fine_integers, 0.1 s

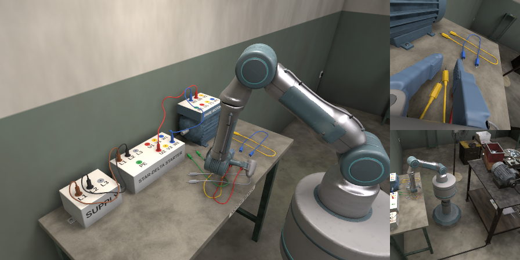R 493 71 46, 51 -76 -40, -82 -57 2, 27. Base. Camera -196 765 731, 70 -50 -52, -56 -83 4
49277,7110,4571,20056,-10432,13070,2700,0,0,0

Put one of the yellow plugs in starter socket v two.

49340,7181,3860,20120,-10345,13108,2300,-1,-1,-1
